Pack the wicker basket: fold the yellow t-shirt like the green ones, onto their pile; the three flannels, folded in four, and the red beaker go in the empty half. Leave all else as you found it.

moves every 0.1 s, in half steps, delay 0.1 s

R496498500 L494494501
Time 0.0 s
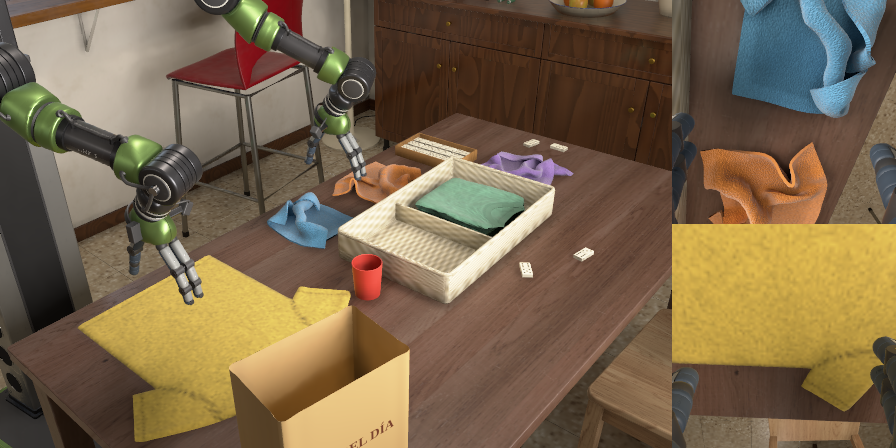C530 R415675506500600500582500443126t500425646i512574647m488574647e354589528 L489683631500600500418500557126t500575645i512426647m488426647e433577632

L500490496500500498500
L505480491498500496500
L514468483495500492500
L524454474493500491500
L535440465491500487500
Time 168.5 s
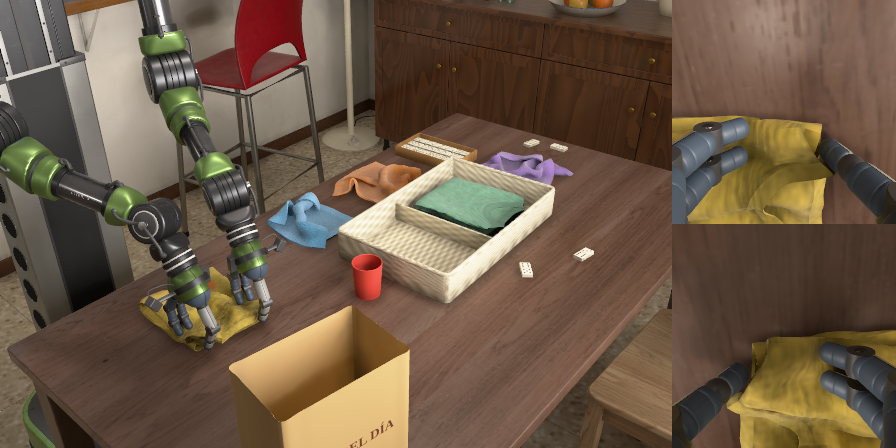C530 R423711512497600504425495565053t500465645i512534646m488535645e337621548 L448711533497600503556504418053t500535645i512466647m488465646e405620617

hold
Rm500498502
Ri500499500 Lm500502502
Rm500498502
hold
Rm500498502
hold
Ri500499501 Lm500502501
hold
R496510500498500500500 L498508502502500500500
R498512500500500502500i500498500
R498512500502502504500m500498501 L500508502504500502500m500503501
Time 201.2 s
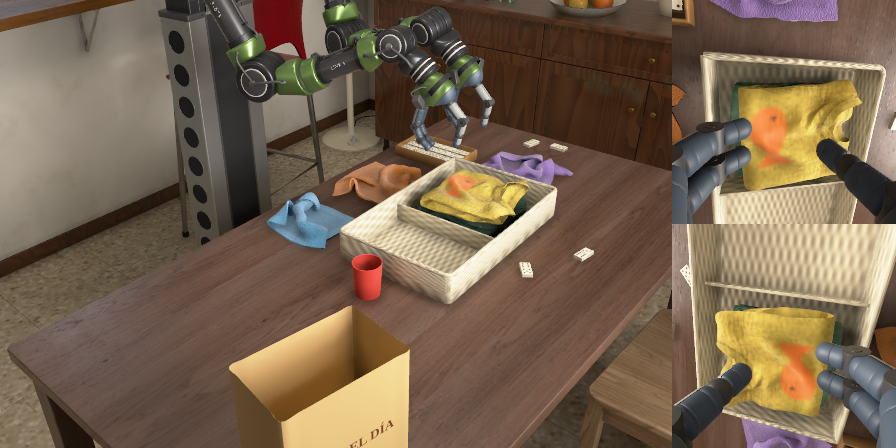C530 R548662613517598486414521547048t500467645i512532647m488532646e449636658 L568662642519598489572479434049t500533645i512468647m488468647e501636727

B468476516
B480485510
hold
hold
hold
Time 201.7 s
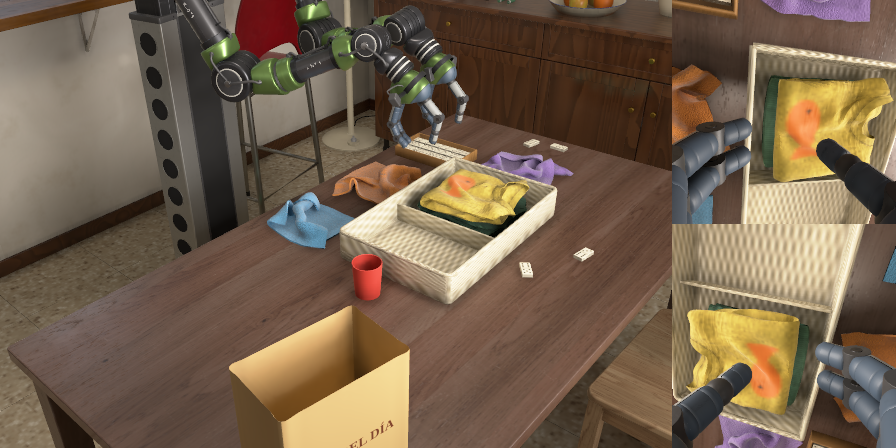C530 R538662618517598487412521543048t500467645i512532647m488532646e435636659 L557662647519598490574479437049t500533645i512468647m488468647e483636730

L500500502
hold
hold
hold
hold
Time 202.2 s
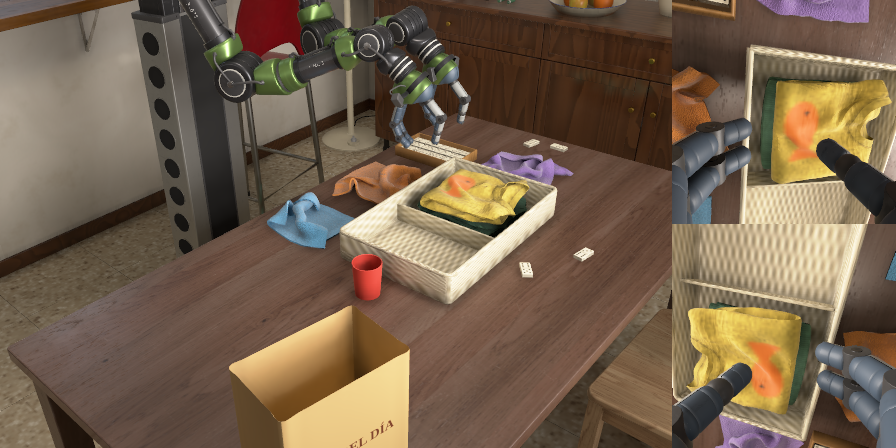C530 R539662618517598487412521543048t500467645i512532647m488532646e435636659 L558662648519598490574479437049t500533645i512468647m488468647e484636730

hold
hold
hold
hold
hold
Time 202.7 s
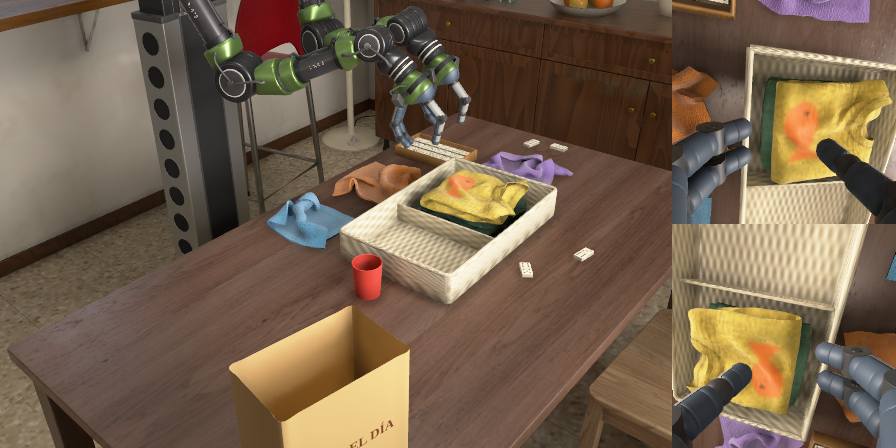C530 R539663618517598487412521543048t500467645i512532647m488532646e435636659 L558663647519598490574479437049t500533645i512468647m488468647e484636730

R487498509t500504501i500495500m500496501 L489498511t500495500i500505500m500505500
R474500521502498502500 L478500522502500502500
R455502536503498506500t500504500i500495500m500495500 L462502542503500506500t500495500i500505500m500505500
R438506550505496508500t500505500i500495500m500495500 L447504555505502508500i500502500
R425510559505496510500t500504499i500498499m500497499 L434510568505502510500t500489497i500508498m500508498
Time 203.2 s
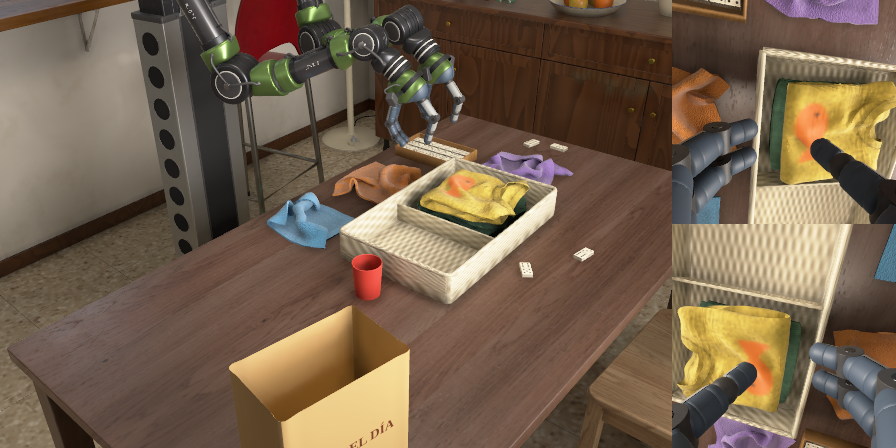C530 R535663621515598488412519543039t500471646i512527647m488528647e433637660 L555663651517598491575481436039t500528645i512473646m488473647e482637732

R416516566507494511500t500512497i500492498m500492498 L427514577507502511500t500497500i500502500m500502500
R412522569507494511500t500503500i500498500m500498500 L425522579507500511500t500491498i500507499m500507499
R414528566507492513500t500507498i500494499m500494499 L425526577507500513500t500504502i500498501m500498501
R418532564507492513500t500496501i500502501m500502501 L429530573507502513500t500504501
R423534559507492513500m500502501 L432534571507502513500
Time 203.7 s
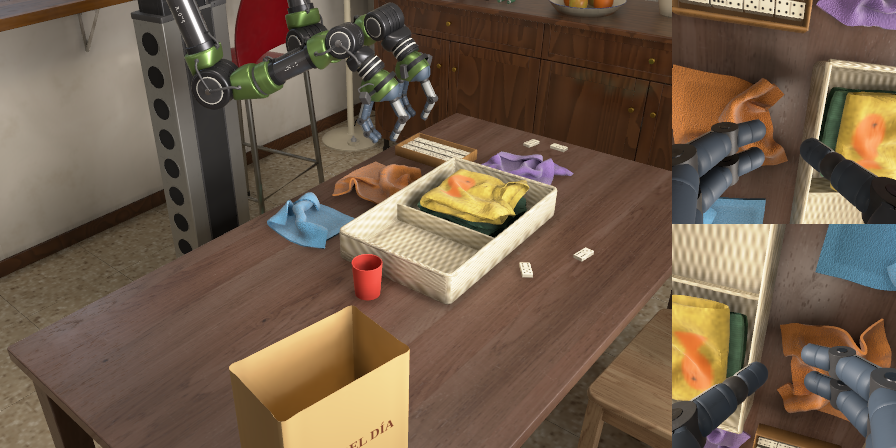C530 R518667635509599493409511540024t500480644i512521645m488521646e420642666 L540667667510599495575489435028t500522645i512477646m488477646e473643744

R427538553507492511500 L438538566507502511500
R430542551507492509500 L442544564507500509500
R432550549505494508500 L443554560505500508500
R436560546505496508500 L445566557505500506500
R440572544505496506500 L449580553505502506500
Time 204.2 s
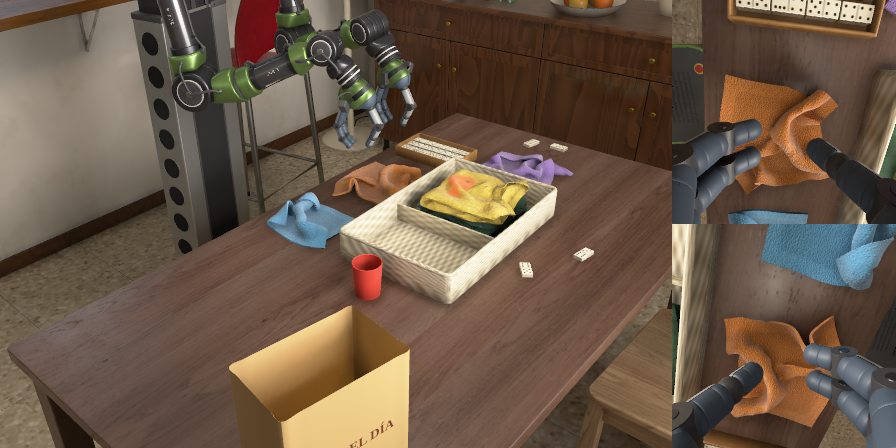C530 R504675646502600498406503535031t500476645i512523646m488524647e407645670 L528676680503600499575497434034t500526645i512475647m488475647e464645756

R446580543505496506500i500501500 L452588549505502506500
R451582537505496506500 L458590544503502506500
R459578532503496506500 L465586537503500506500
R468564523502498504500 L473572529
R477550516 L480556520502500504500
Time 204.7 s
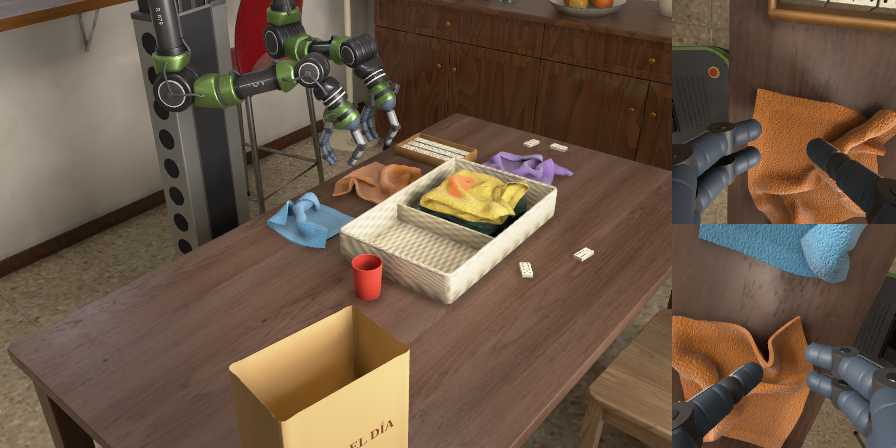C530 R494691654498600500405498532031t500476645i512524646m488524647e394646673 L519693690499600502575502434034t500526645i512475647m488475647e455646768

R487528509 L489532511
R492514505
L498504502
hold
hold
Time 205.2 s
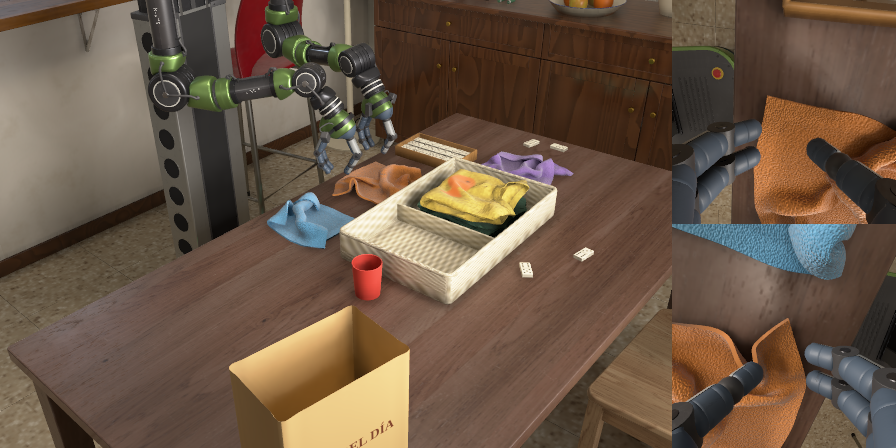C530 R491697655497600501405497532031t500476645i512524646m488524647e391646673 L517699691497600502575504433034t500526645i512475647m488475647e453645770

hold
R498502502 L498500500
R498508502500498500500 L498504500
R498514502 L500510500498500498500
R500520500 L500514500
R500526500500500498500 L500520502498502498500
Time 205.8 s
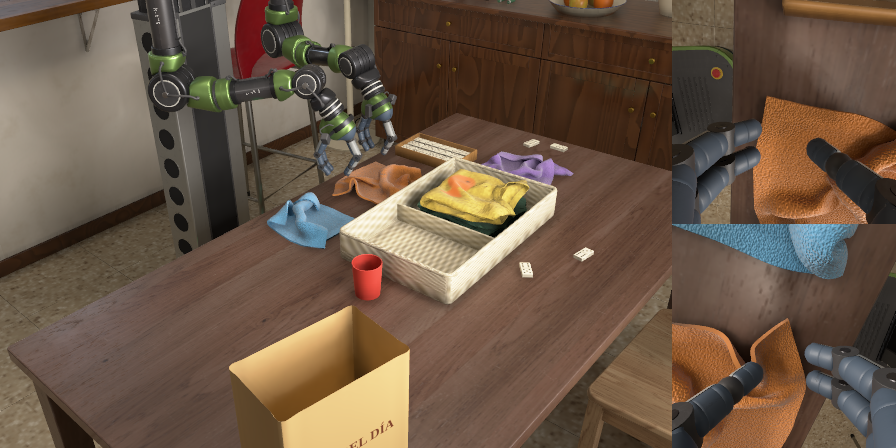C530 R491698655497600501405497532031t500476645i512524646m488524647e391646673 L517700691498600502575503433034t500526645i512475647m488475647e453645770

R500532500 L500522500
R498534502500498498500 L500526502500502498500
R498536502500498498500 L500528500
R498534502500498496500 L500528500498502498500
R498534500 L500530500498502498500
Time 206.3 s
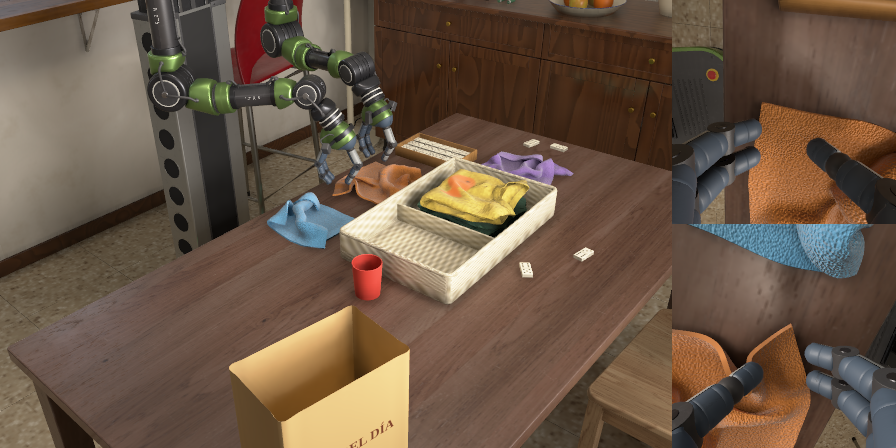C530 R492705655498600501405498531031t500476645i512524646m488524647e391646673 L518705691499600502574502433034t500526645i512475647m488475647e453645771

R498532500 L500528502
R498530500 L498526502
R498522502 L498522502
R500516502 L498516500
L498510500
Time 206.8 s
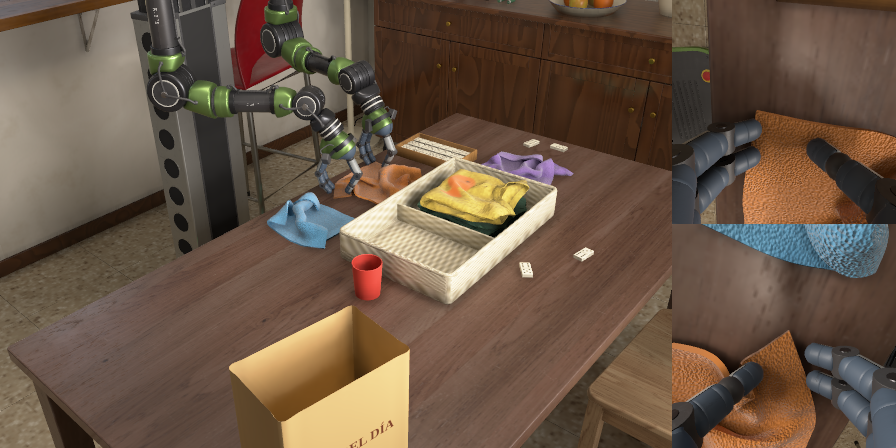C530 R492711655499600501405499531031t500476645i512524646m488524647e390646673 L518711691499600501573501432034t500526645i512475647m488475647e452645771

Rt500499501
R498504500
hold
Rt500498501
Lt500501501
Rt500504500i500495500m500495500 Lt500496500i500505500m500505500
hold
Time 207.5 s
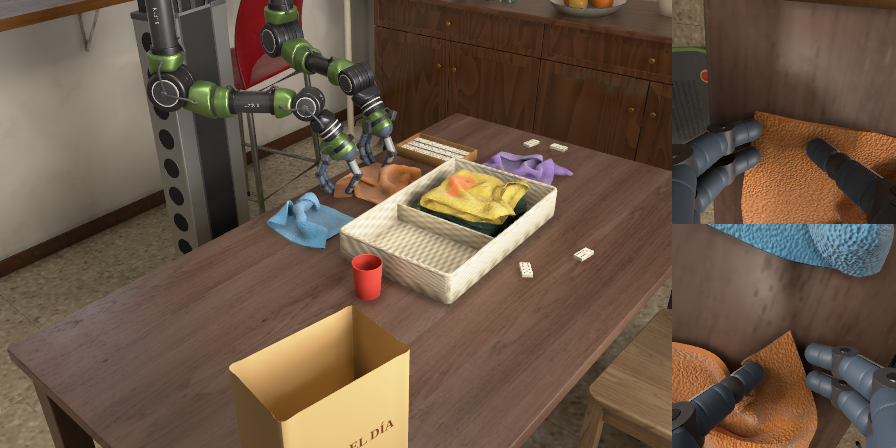C530 R492711655500600501405500531030t500476645i512524646m488524647e390646673 L518711691499600501573501432034t500526645i512475646m488475647e453645770

Rt500504500m500495500 Lt500495500m500505500
Rt500504500i500495500m500495500 Lt500496500i500505500m500505500
Rt500504500m500495500 Lt500496500m500505500
Rt500504500i500495500m500494500 Lt500496500i500504500m500505500
Rt500504500i500495500m500494500 Lt500496500i500504500m500505500
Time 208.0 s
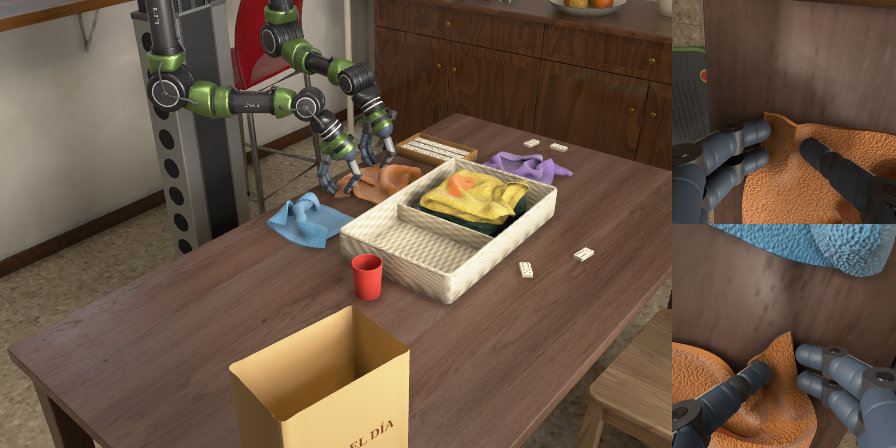C530 R492711655500600501405500531018t500482645i512517647m488516647e390646673 L518711691499600500573501432021t500520645i512482646m488482646e453645770

Rt500504501i500495500m500494500 Lt500496500i500504500m500505500
Rt500504501i500495500m500494500 Lt500496500i500504500m500505500
Rt500504500i500495500m500494499 Lt500496500i500504500m500505500
Rt500505500i500495500m500494500 Lt500496500i500504500m500505500
Rt500505500i500495500m500494500 Lt500496500i500504500m500505500
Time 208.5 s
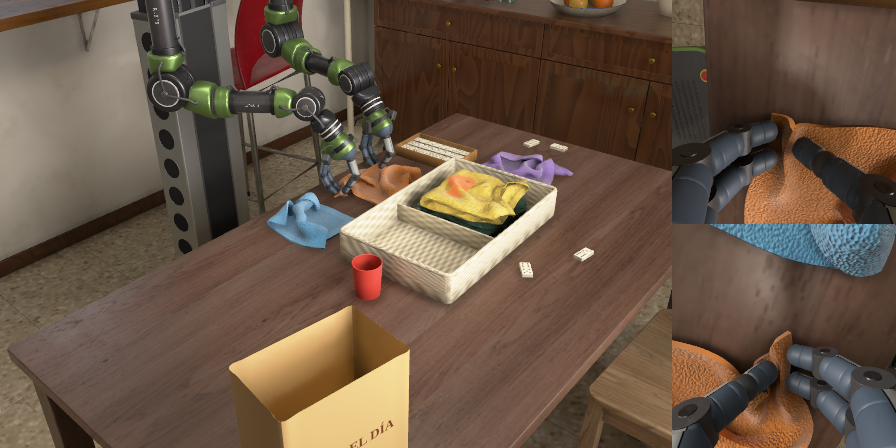C530 R492711655500600501405500531006t500487646i512511647m488508647e390646673 L518711691499600500573501432009t500514645i512487646m488489646e453645770

Rt500500499i500494500m500494500 Lt500496500i500504500m500505500
Rt500499500i500493499m500493499 Lt500496500i500504500m500505500
Ri500492499 Lt500496500i500505500m500505500
Rt500501500i500497499m500496499 Lt500501500i500505500m500506500
Rt500513495i500489495m500488494 Li500506500m500507500
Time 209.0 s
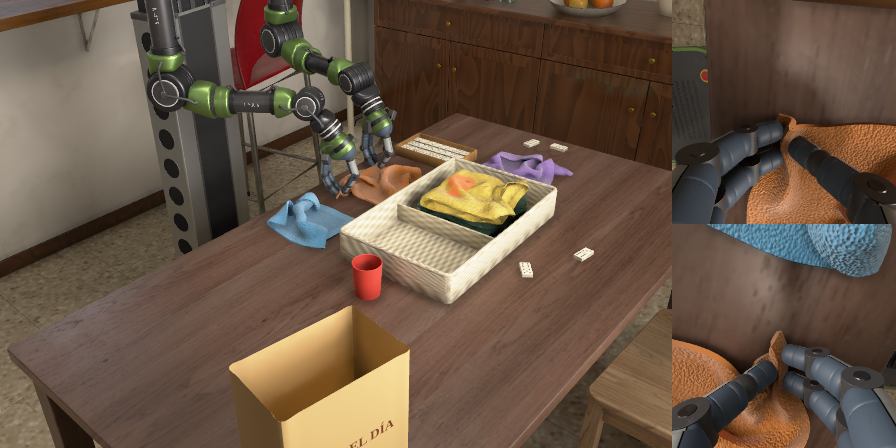C530 R492711656500600501405500531003t500486646i512507648m488505648e390646673 L518711691500600500573501432003t500512646i512491647m488493648e453645770

Rt500524487i500480489m500479488 Li500506500m500502499
Rt500531481i500474484m500473483 Lt500499500i500507500
Ri500474485m500473484 Lt500494498i500505497m500507497
Rt500530482 Lt500482492i500514493m500516493
Lt500472484i500521487m500524487
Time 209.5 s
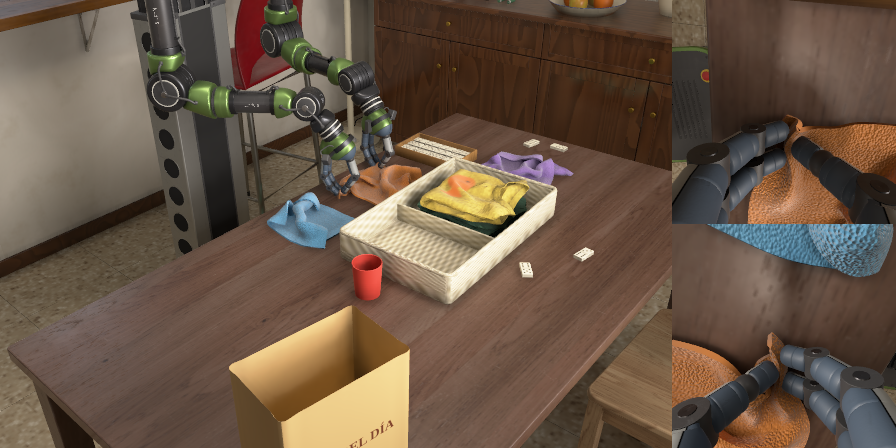C530 R492711656500600501405500531000t500487645i512505647m488504648e390646673 L518711691499600501573501432000t500513646i512495647m488496647e453645770

Lt500470482i500523486m500526485
hold
Lm500524486
Lt500472483
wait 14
R498498500498502500500 L500498502
R498492500498508500500 L502492500500498500500
R498482502500514500500 L506482499
R498472502500520500500 L508470497500496500500
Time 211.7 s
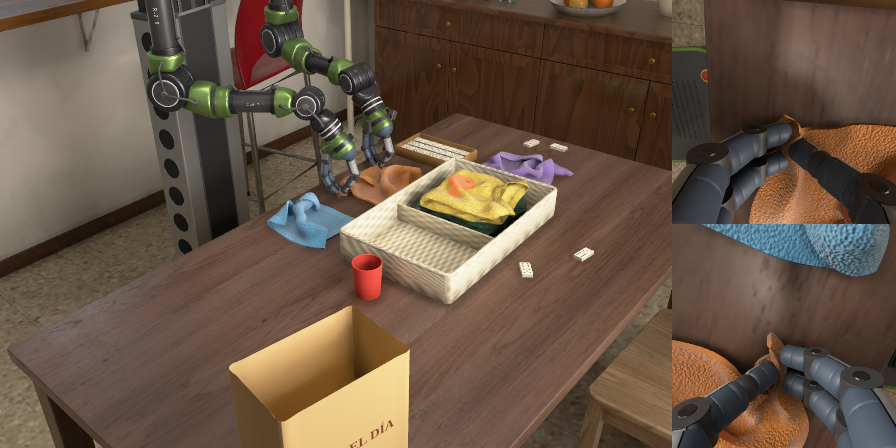C530 R492711655500600500406500533000t500487645i512505647m488504648e390646673 L518711691499600501574501432000t500511644i512497646m488498646e453645770

R498458502500524500500 L510458497500494500500
R498448500500528500500 L510448497
R498438500500530500500 L508438499500494498500
R498432500500530500500 L508432499
R496426500500530500500 L506426501500496498500
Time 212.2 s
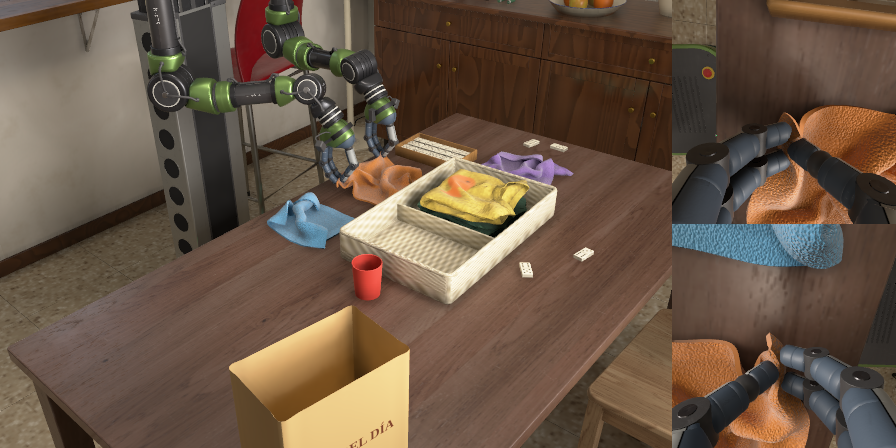C530 R492702656500600501413499549000t500488645i512505647m488504648e390646673 L520701691500600500576500435000t500511644i512497646m488498646e453645769

R494420499498530500500 L506422501500496500500
R492416499498528500500 L504418502
R492416499498528500500 L504416502500496500500
R492416501500524500500 L502416502
R492418503500522500500i500475486 L500416502
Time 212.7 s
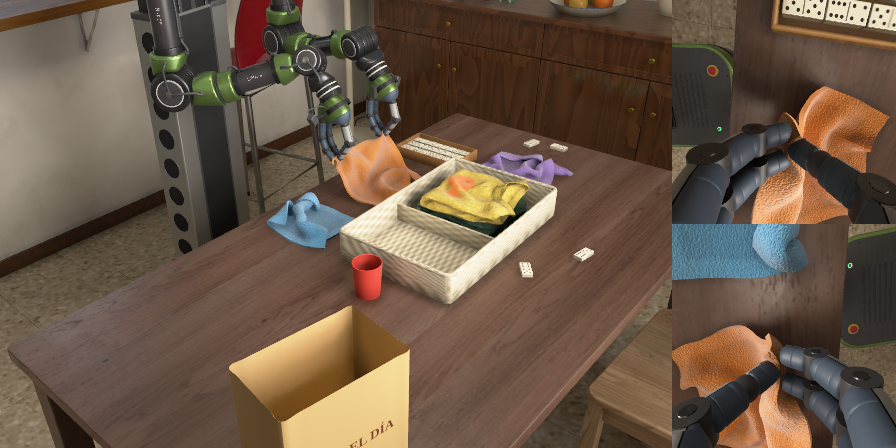C530 R491685655500600500425500566000t500488645i512505647m488504648e392646673 L522685691500600500578500437000t500511644i512497646m488498646e454646768

R492420505500518500500 L496418504500498500500
R491420507500514500500 L495420507
R489420507500512500500 L493420509500498500500
R487422509500510502500 L491422509
R487428509500508502500 L489426509500498500500
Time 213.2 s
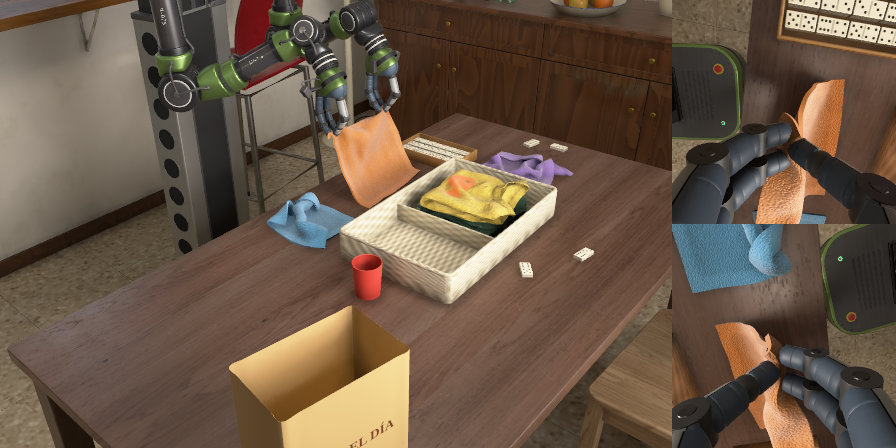C530 R489669656501600500433501574000t500488645i512505647m488504648e396646672 L521669692500600500578500438000t500511644i512497646m488498646e457646765

R489434509500508500500 L487436509
R489448509500506500500 L489448509
R491460507 L491460507
L492476505
R496490502500502502500
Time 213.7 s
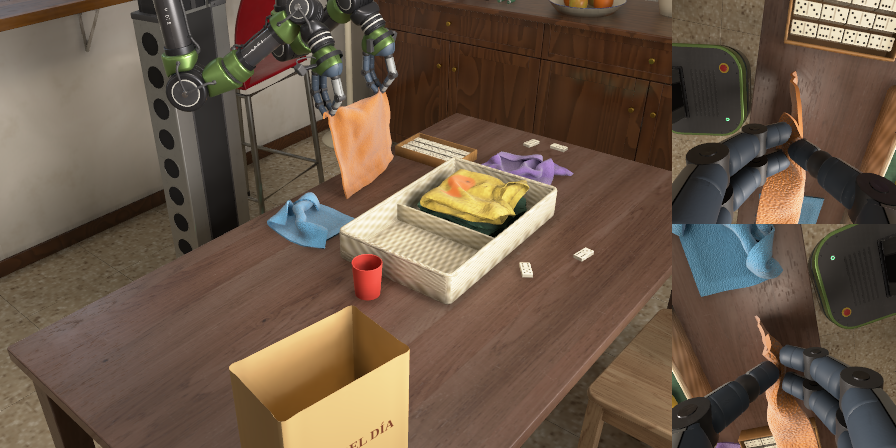C530 R487657658501600500436500577000t500488645i512505647m488504648e401646672 L519657693500600500579499439000t500511644i512497646m488498646e459646762

hold
hold
hold
hold
hold
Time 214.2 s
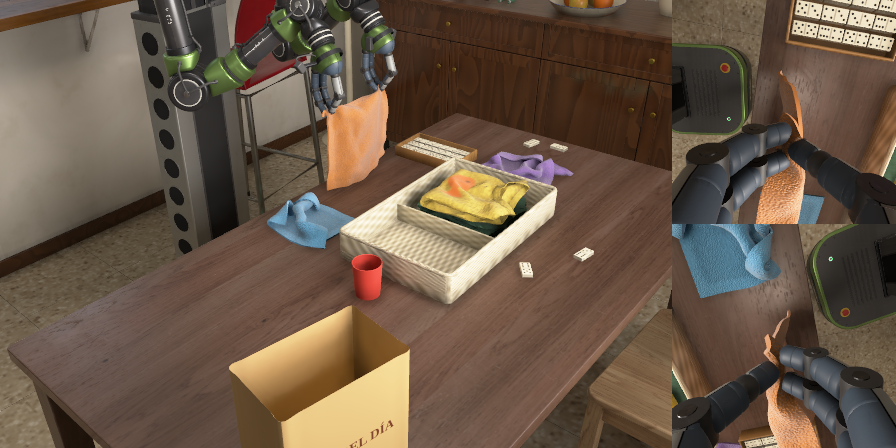C530 R487657658500600500437500577000t500488645i512505647m488504648e402645672 L519657693500600500579500439000t500511644i512497646m488498646e459646762

hold
hold
hold
hold
hold
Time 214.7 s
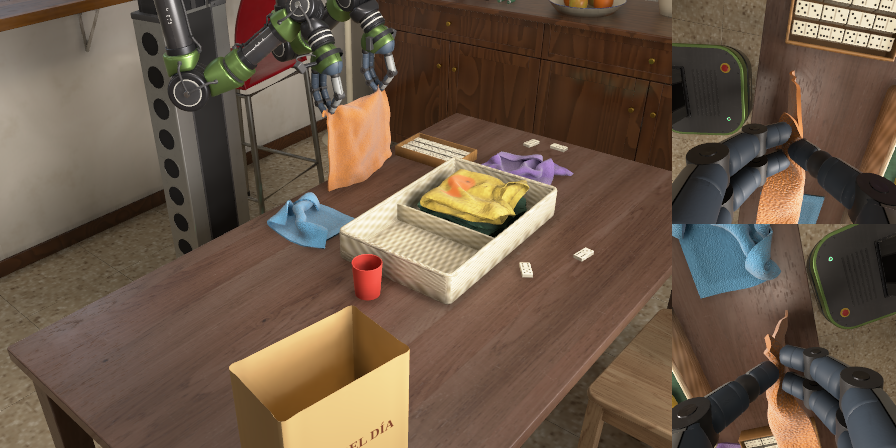C530 R487657658500600500437500577000t500488645i512505647m488504648e402645672 L519657693500600500579500439000t500511644i512497646m488498646e459646762

hold
hold
hold
hold
hold
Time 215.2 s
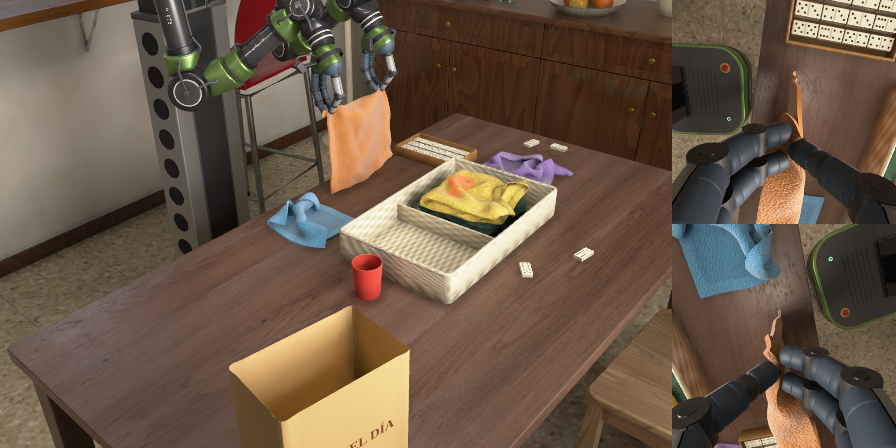C530 R487657658500600500437500577000t500488645i512505647m488504648e402645672 L519657693500600500579500439000t500511644i512497646m488498646e459646762

hold
hold
hold
hold
hold
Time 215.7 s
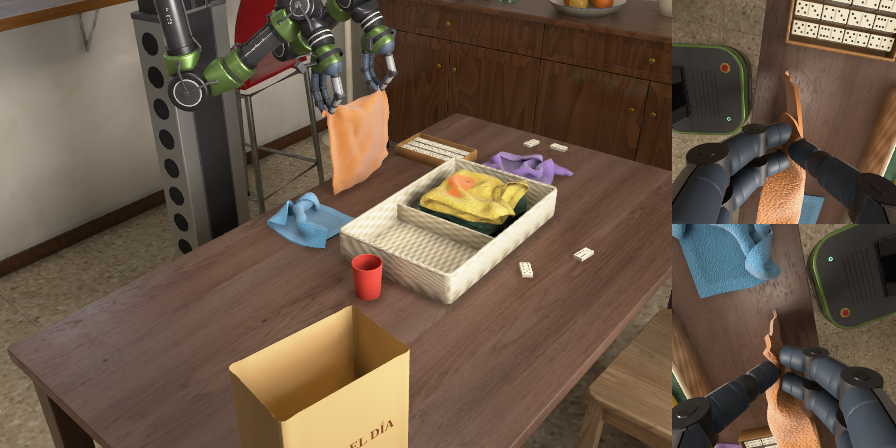C530 R487657658500600500437500577000t500488645i512505647m488504648e402645672 L519657693500600500579500439000t500511644i512497646m488498646e459646762

hold
hold
hold
hold
hold
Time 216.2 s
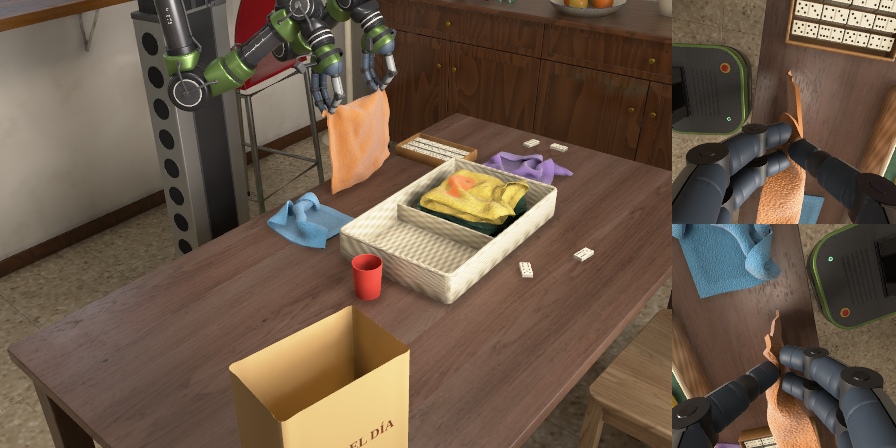C530 R487657658500600500437500577000t500488645i512505647m488504648e402645672 L519657693500600500579500439000t500511644i512497646m488498646e459646762

hold
hold
hold
hold
hold
